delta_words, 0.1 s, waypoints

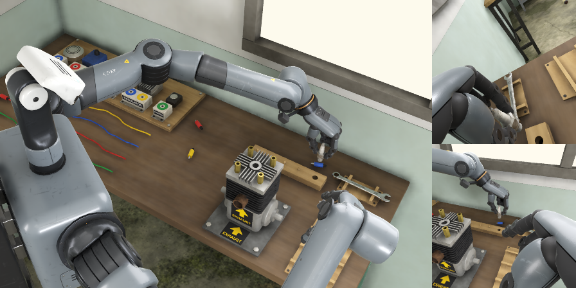R 234 940 705, -48 83 30, 54 0 84, 71, tips 16 -13 122, 29 105 124, 6 44 75, -13 40 66. L 311 1095 1044, 4 100 -3, -94 4 33, 5, tips 15 -31 123, 25 -61 125, 6 -44 65, -13 -41 57. Base. Camera 1219, 1 72 70, 100 -2 0

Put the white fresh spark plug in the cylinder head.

R left 1 tipaway 0 close 1t500500500i500500500m500500499r500500500 L left 1 up 52 tipaway 0 close 5t503485495i499514495m500500499r500500500 B499500500
